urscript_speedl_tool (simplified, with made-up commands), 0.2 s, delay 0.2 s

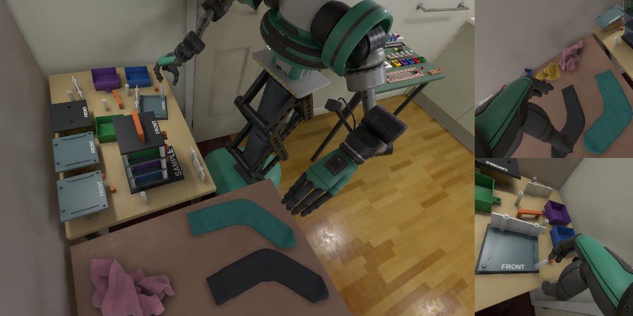R -174 691 867, -1 100 0, -96 -1 26, 43, tips 15 17 124, 23 74 126, 6 76 125, -10 40 66, -22 39 60. L 252 490 282, 0 100 0, 80 0 61, 96, tips 15 12 123, 21 -106 124, 4 -106 126, -13 -107 122, -28 -104 102. Base. Camera 1599, 15 80 58, 98 -18 0

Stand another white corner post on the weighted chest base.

right: speedl(in_tool([0.108, 0.063, -0.022, -0.02, 0.02, -0.69]), a=5)
right: rq_move(140)
right: set_thumb([0.000, 0.000, 0.000])
right: set_index([0.000, 0.000, 0.000])
right: set_middle([0.000, 0.000, 0.000])
right: set_ring([0.000, 0.000, 0.000])
right: set_little([0.000, 0.000, 0.000])
left: speedl(in_tool([0.000, 0.000, 0.000, 0.00, 0.00, 0.00]), a=5)
left: rq_move(0)
left: set_thumb([0.000, 0.000, 0.000])
left: set_index([0.000, 0.000, 0.000])
left: set_middle([0.000, 0.000, 0.000])
left: set_ring([0.000, 0.000, 0.000])
left: set_little([0.000, 0.000, 0.000])
set_base([0.000, 0.000, 0.00])
